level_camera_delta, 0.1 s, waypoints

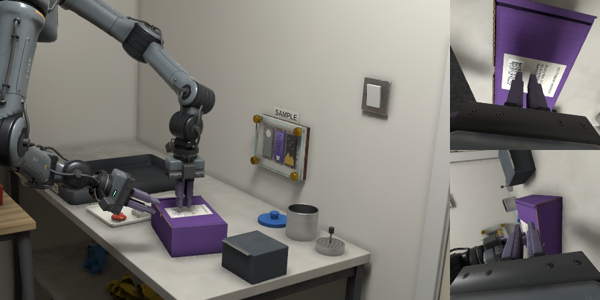R -155 520 1464, 85 43 30, -40 90 -14, 13. L -83 549 1583, 0 100 0, 94 0 33, 13. Base. Camera 654, 1 25 97, 100 -5 0

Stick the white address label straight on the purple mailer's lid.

R504498488500500500500 L496516500500500500500 B500500500
